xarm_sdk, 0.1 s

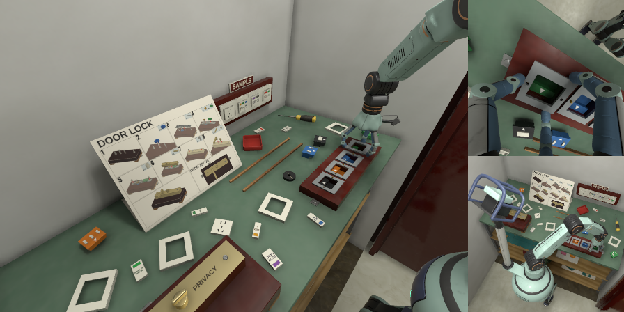R 402 -338 45, 0 0 -100, -10 100 0, 81, tips 0 -46 147, 44 25 147, -43 25 146. Base. Camera 160 465 547, 64 -48 -60, -63 -77 -6
arm.set_servo_cartesian([402.4, -338.3, 44.6, 180.0, -0.2, -174.4])
arm.set_gripper_position(486)
arm.move_thumb(0.0, -46.0, 146.6)
arm.move_index(43.8, 24.8, 146.6)
arm.move_middle(-43.0, 24.5, 146.3)
base.move(0.0, 0.0, 0.0)

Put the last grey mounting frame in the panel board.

arm.set_servo_cartesian([402.4, -338.3, 42.7, 180.1, -0.2, -174.4])
arm.set_gripper_position(503)
arm.move_thumb(0.0, -48.1, 146.6)
arm.move_index(45.9, 25.8, 146.6)
arm.move_middle(-45.1, 25.5, 146.3)
